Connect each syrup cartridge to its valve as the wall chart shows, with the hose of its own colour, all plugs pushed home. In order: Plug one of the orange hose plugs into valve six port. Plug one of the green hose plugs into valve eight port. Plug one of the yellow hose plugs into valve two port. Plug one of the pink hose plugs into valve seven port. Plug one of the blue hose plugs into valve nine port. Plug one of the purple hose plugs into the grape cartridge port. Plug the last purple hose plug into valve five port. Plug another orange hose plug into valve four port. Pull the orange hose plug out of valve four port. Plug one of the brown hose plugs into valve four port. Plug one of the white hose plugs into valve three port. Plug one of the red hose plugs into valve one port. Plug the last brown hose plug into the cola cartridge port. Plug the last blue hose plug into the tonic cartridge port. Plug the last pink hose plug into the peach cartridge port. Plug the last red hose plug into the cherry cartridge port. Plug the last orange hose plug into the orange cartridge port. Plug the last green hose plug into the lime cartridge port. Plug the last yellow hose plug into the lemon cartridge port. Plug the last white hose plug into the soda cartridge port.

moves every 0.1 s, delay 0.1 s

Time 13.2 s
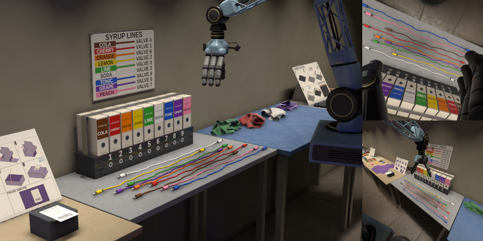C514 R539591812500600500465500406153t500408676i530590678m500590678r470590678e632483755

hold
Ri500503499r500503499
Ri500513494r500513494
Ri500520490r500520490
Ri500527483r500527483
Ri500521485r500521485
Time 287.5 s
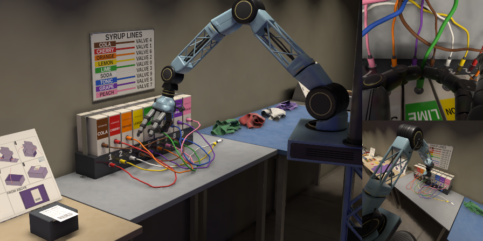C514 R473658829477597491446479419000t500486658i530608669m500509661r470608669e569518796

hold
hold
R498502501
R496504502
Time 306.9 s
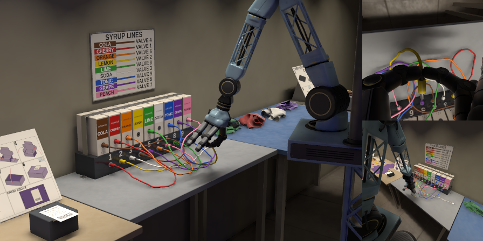C514 R527661781471596500433480428000t500486658i530616665m500509661r470611668e598491774

R444485506500495501500t500508496i500498502r500502498
R444486514m500486491
R445488520t500509495i500505497m500485490r500499500
R447492524499500500500t500506497i500501499m500489493r500493505
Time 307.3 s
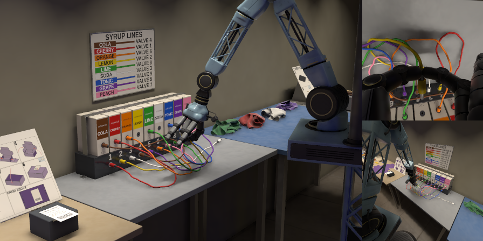C514 R504655784471596499438480424000t500487658i530610669m500509661r470612667e591494774

R449498529498499499500t500505498i500499501m500491495r500492505
R451504534496499497500i500498501r500492505
R453510536496499496500t500505497i500496502m500490494r500496502
R456514534497499497500t500507496m500488492r500496502
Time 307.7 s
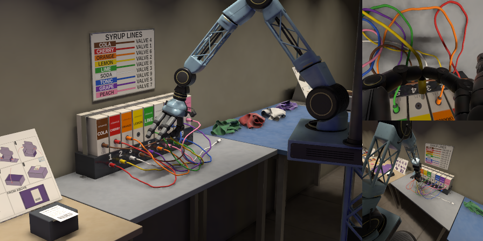C514 R482655797475597494438480424000t500486658i530608670m500509661r470604672e580504783

R465515527498500498500t500508495i500495503m500486491r500496502
R476514519t500509495i500494503m500485490r500496502
R488508510500500501500t500506497i500494503m500489494r500496502
Rm500490494
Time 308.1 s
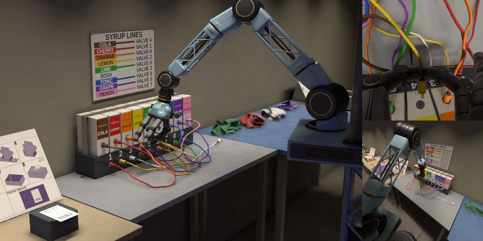C514 R469662807479597491438480424000t500487658i530602673m500508661r470599675e569517793

Rt500505498i500496502m500491495r500497501
Ri500496502
Rr500498500
R499500501i500497501m500490494r500499500
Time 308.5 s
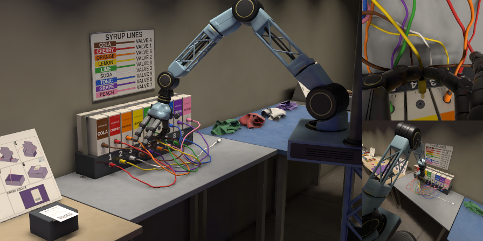C514 R469662807478597492438479424000t500486658i530597676m500509661r470596676e569518794

R493500506498500498500
R486501512496501495500
R481502516495501494500
R481502515495501494500t500507496m500489493e482524509
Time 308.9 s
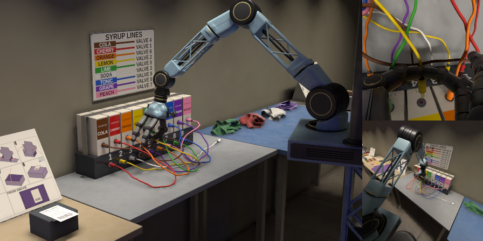C514 R465662811482598488437479425000t500486658i530594676m500509661r470595676e566521796

R488500509t500506497m500490494
R495500503
hold
hold
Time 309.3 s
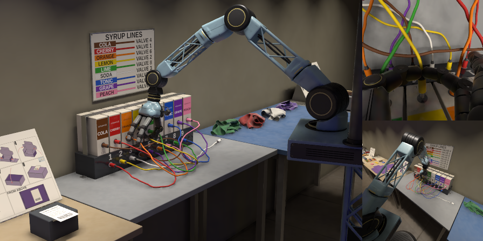C514 R461662814486598485436479426000t500486658i530594676m500509661r470595676e561528798

hold
hold
hold
R497501502
